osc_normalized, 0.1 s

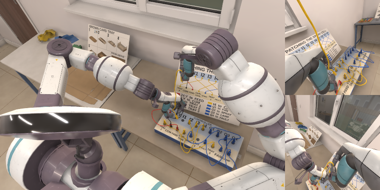R 580 -78 513, -12 21 -97, 87 50 0, 0, tips 24 46 134, 28 65 136, 9 56 79. L 580 -43 189, -14 -25 -96, -87 50 -1, 11, tips 24 -36 133, 26 -79 135, 9 -54 92. Base. Camera 85 -299 1084, 46 42 -78, 54 -83 -14

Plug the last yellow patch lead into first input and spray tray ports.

[0.000, 0.000, 0.000, 0.000, 0.000, 0.000, 1.00, 0.000, 0.000, 0.000, 0.000, 0.000, 0.000, 0.000, 0.000, 0.000, -0.005, -0.008, 0.000, 0.000, 0.000, 0.000, 0.89, 0.001, -0.012, 0.000, 0.001, 0.010, 0.000, 0.000, 0.000, 0.000, 0.000, 0.000, 0.000]
